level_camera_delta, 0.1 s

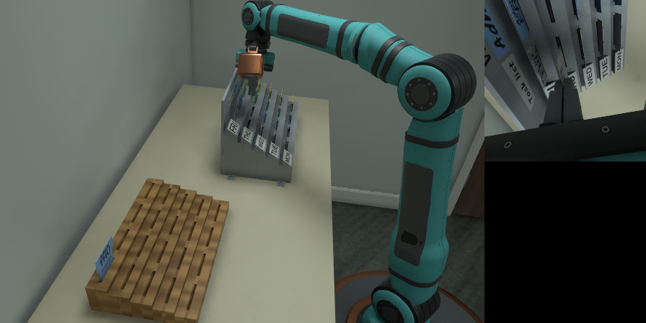R 54 561 1175, -4 99 -13, 99 2 -16, 0. Base. Camera 812, 2 58 82, 100 -4 0

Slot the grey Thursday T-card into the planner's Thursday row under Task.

R497526503501500500501 B500500500
